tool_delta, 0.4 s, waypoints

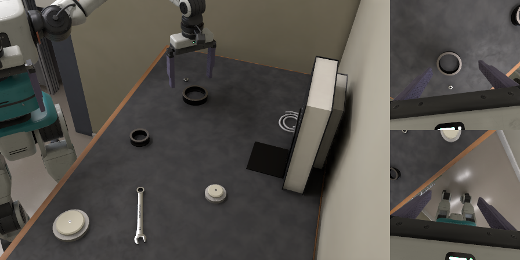R -442 622 715, 0 100 0, -90 0 -44, 128. L 1 746 1049, -1 100 0, -90 -1 -44, 128. Camera 842, 1 68 73, 100 -2 0

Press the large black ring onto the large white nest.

R500500500500500500500 L493478534501500500500
